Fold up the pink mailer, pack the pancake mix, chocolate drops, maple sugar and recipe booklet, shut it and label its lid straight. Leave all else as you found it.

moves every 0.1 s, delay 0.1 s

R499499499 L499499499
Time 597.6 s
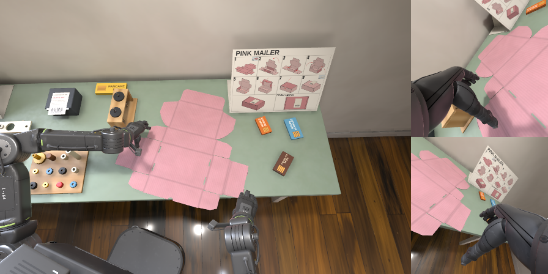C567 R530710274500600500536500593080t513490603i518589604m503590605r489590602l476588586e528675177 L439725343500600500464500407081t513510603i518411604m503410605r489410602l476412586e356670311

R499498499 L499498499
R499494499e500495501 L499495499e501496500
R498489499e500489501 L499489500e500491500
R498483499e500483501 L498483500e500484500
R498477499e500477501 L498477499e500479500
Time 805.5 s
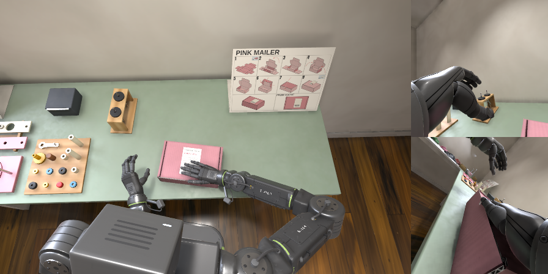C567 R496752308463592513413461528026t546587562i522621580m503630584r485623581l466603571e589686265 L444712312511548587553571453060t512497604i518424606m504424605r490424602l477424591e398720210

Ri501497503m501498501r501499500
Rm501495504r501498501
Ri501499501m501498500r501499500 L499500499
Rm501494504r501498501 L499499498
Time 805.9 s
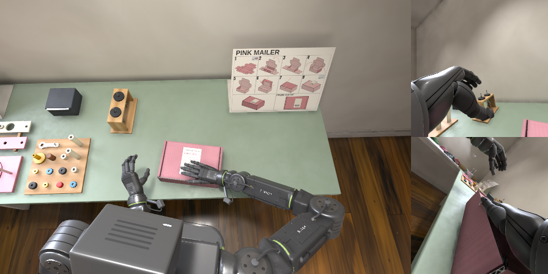C567 R495752308462592513413460528025t546588562i523621581m503630585r485622581l466603571e589686265 L444712312511548587553571454060t512497604i518424606m504424605r490424602l477424591e398720210

Ri500498502m502496501r501499499
Rm501498500l501500500
Rm501498501r501500498
Rr501499498l501499501
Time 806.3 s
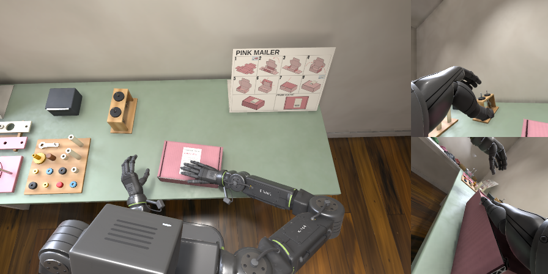C567 R495752308463592513413461528025t546588562i523621580m504629582r485623579l466604571e588686265 L444712312511548587553571454060t512497604i518424606m504424605r490424602l477424591e398720210

Rm501498503r501499500
Rt500499501i500497504r501498501
R501499499m501497504r500499502
R501490499i500496505m501497504r500498503l500499502 L499500500
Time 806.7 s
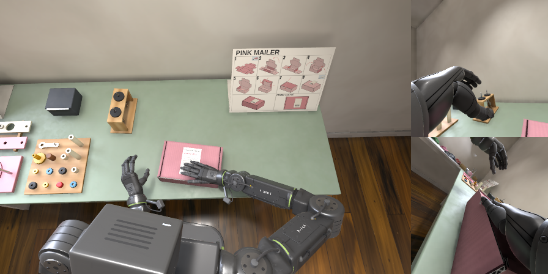C567 R495752308463592512412461528025t546588562i523622579m504630582r486623578l467604571e588686266 L444712312511548587553571454060t512497604i518424606m504424605r490424602l477424591e398720210

R503479499t500500501m501497505e506478506
R508467498t501500500r500499503e511471500
R519461492500502499500i500500499m499499503l500500499e519466486
R532462482500505500500i500502498m499501500r500499502l500501498
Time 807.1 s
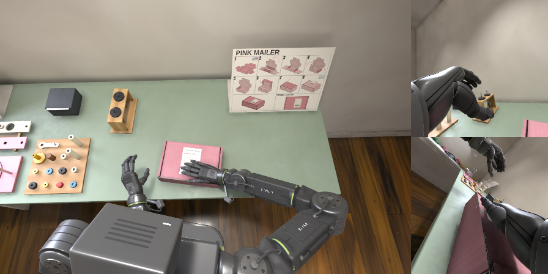C567 R496747308464593512412462528023t547587563i522618584m505627586r486621581l467603572e590680267 L444712312511548587553571453060t512497604i518424606m504424605r490424602l477424591e398720210

R543466472500509500500i500502497m499502499r500500501l500501499
R550471465500512500500
R553474461500513500500l500499501
R554476460499514500500l499500500
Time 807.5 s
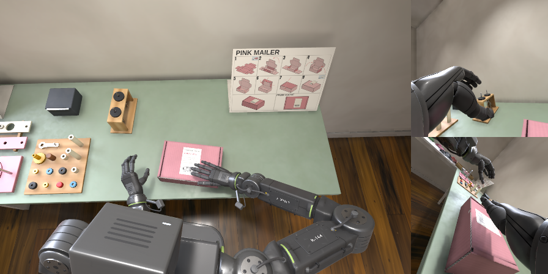C567 R508736302465593515414462535025t547587563i523620582m504629586r486621582l467604571e599670253 L444712312511548587553571453060t512497604i518424606m504424605r490424602l477424591e398720210

R550478463499513500500l500500499
R543482468499511500500l500500499
R530487477500507500500l500499500
R518493487500504500500
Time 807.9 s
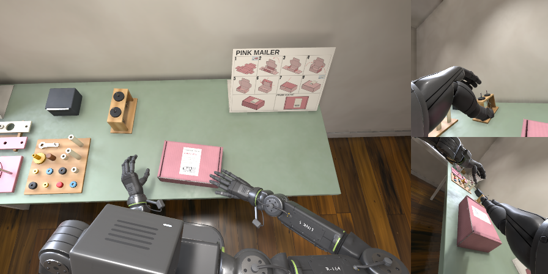C567 R524729291467593519420462547025t547587563i523620581m504629586r486621582l466603571e603662227 L444712312511548587553571454060t512497604i518424606m504424605r490424602l477424591e398720210

Rl500500501
hold
hold
R499499499
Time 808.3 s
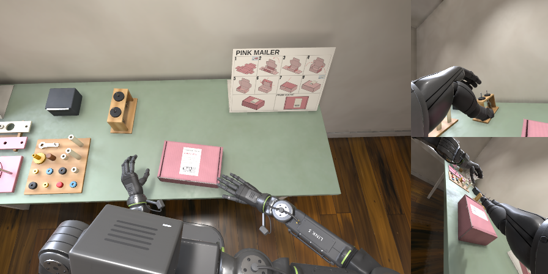C567 R529727288468592521422462550025t547587563i523620581m504629586r486621582l466603571e603659220 L444712312511548587553571454060t512497604i518424606m504424605r490424602l477424591e398720210

R499499499
hold
hold
hold
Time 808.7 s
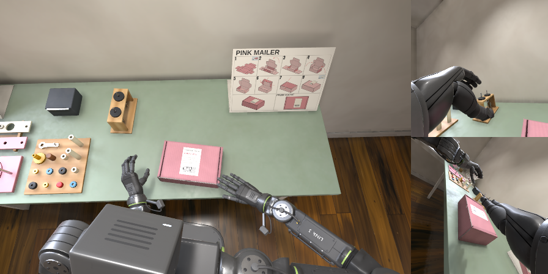C567 R529727287468593520422462550025t547587563i523620581m504629586r486621582l466603572e603658220 L444712312511548587553571454060t512497604i518424606m504424605r490424602l477424591e398720210

hold
hold
hold
hold
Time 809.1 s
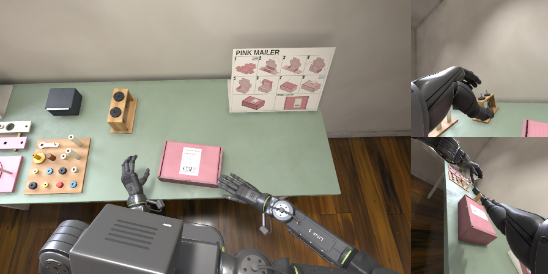C567 R529727288468593520422462550025t547587563i523620581m504629586r486621582l466603572e603658220 L444712312511548587553571454060t512497604i518424606m504424605r490424602l477424591e398720210

hold
hold
hold
hold
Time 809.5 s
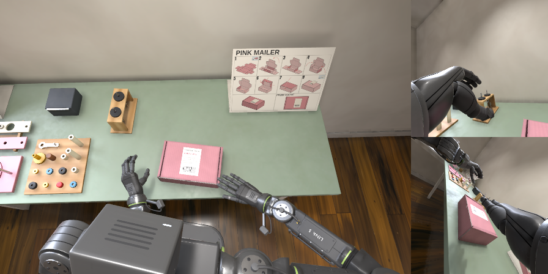C567 R529727287468593520422462550025t547587563i523620581m504629586r486621582l466603572e603658220 L444712312511548587553571454060t512497604i518424606m504424605r490424602l477424591e398720210

done
